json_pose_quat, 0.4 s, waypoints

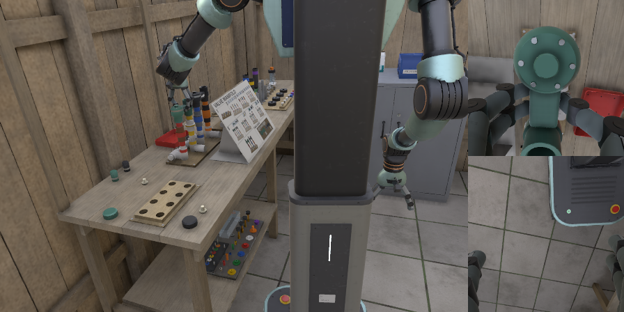R 119 -235 750, 0 0 -100, 0 100 0, 126, tips 0 -75 146, 12 74 147, -12 74 147. L 475 545 1021, -2 -2 -100, 26 96 -2, 23, tips 0 19 145, 12 -21 146, -12 -21 146. Base. Camera -893 129 1451, 89 13 -43, 11 -99 -8
{"right": {"position": [0.119, -0.235, 0.750], "rotation": [0.000, -0.001, 1.000, 0.000], "gripper": 0.126, "thumb": [0.000, -0.075, 0.146], "index": [0.012, 0.074, 0.147], "middle": [-0.012, 0.074, 0.147]}, "left": {"position": [0.475, 0.545, 1.021], "rotation": [0.009, -0.132, -0.991, 0.010], "gripper": 0.023, "thumb": [0.000, 0.019, 0.145], "index": [0.012, -0.021, 0.146], "middle": [-0.012, -0.021, 0.146]}, "base": [0.000, 0.000, 0.000]}

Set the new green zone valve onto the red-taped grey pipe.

{"right": {"position": [0.118, -0.236, 0.750], "rotation": [0.001, -0.001, 1.000, 0.001]}, "left": {"position": [0.473, 0.544, 1.005], "gripper": 0.008, "thumb": [0.000, -0.014, 0.126], "index": [0.012, 0.006, 0.133], "middle": [-0.012, 0.008, 0.133]}}
